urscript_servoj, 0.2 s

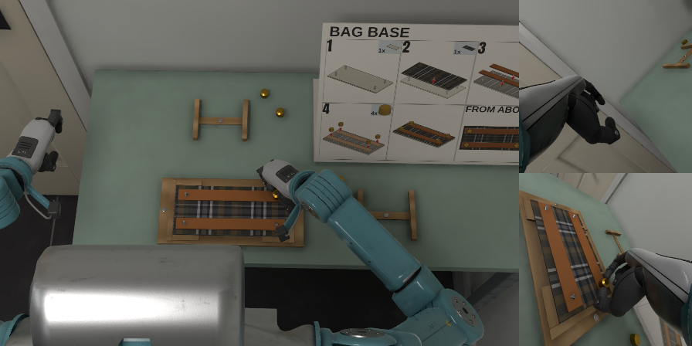R joints 27 36 -40 115 34 -67 13, 446 -139 23, -1 0 -100, 81 58 0, 9, tips 16 30 106, 20 64 109, 6 44 70. L joints 38 70 -56 125 4 -44 72, 504 274 119, 41 -7 -91, -89 16 -42, 19, tips 17 -23 106, 17 -70 108, 6 -43 74. Torso joints 308. Base. Camera -52 -124 1310, 39 2 -92, 3 -100 -1
servoj([0.4662, 0.6306, -0.6955, 2.0088, 0.5890, -1.1748, 0.2223]) # right
rq_move(230) # right
set_thumb([0.016, 0.030, 0.106]) # right
set_index([0.020, 0.064, 0.109]) # right
set_middle([0.006, 0.044, 0.070]) # right
servoj([0.6623, 1.2246, -0.9846, 2.1849, 0.0730, -0.7655, 1.2499]) # left
rq_move(205) # left
set_thumb([0.017, -0.023, 0.106]) # left
set_index([0.017, -0.070, 0.108]) # left
set_middle([0.006, -0.043, 0.074]) # left
set_torso([0.308])
set_base([0.000, 0.000, 0.0000])

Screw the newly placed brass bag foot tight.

rq_move(242) # right
set_thumb([0.006, 0.032, 0.106]) # right
set_index([0.029, 0.059, 0.109]) # right
set_middle([0.006, 0.044, 0.069]) # right
set_thumb([0.017, -0.023, 0.107]) # left
set_index([0.017, -0.070, 0.107]) # left
set_base([0.000, 0.000, -0.0001])
